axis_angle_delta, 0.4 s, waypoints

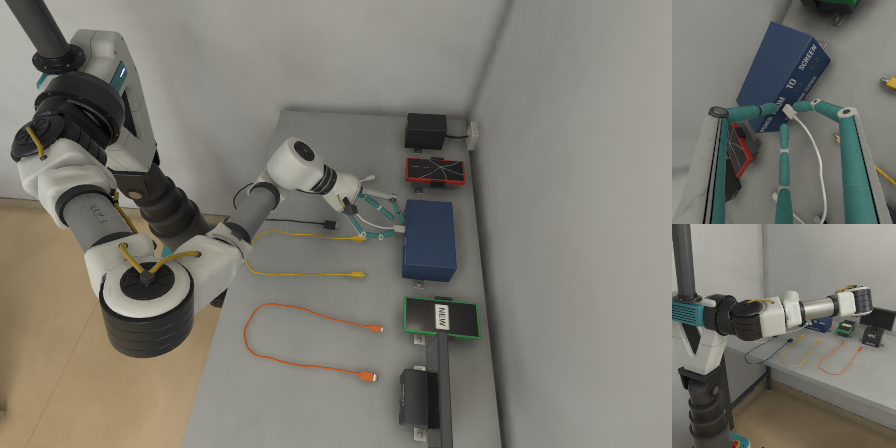R 680 -212 72, 74 -9 -67, -66 8 -74, 31, tips 0 -19 199, 19 11 199, -21 13 199. Base. Camera 553 -658 781, -1 54 -84, 100 -3 -3

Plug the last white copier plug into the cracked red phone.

position: -1.7 3.3 2.4; rotation: 0.40 0.48 -0.78 14.0; gripper: 3.2; thumb: 0.0 -0.4 0.1; index: 0.1 0.0 0.0; middle: 0.2 -0.1 0.1
base: 0.0 0.0 0.0
